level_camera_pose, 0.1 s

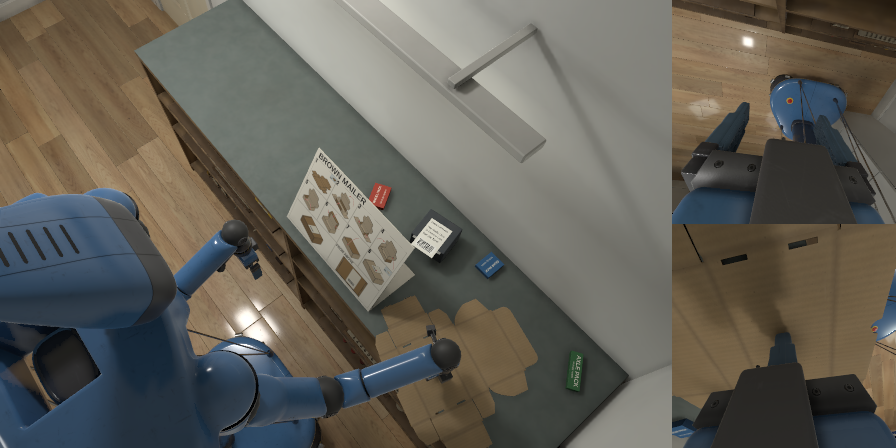R 250 1558 310, 2 100 1, -92 2 -39, 0. L -312 1572 654, 0 100 0, 62 0 -78, 94. Base. Camera 1574, -2 89 45, 100 2 0
R563890327502600501408502461000 L422893414500600500562500422094 B500500500

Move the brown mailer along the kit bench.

R558892326500600500408500461000
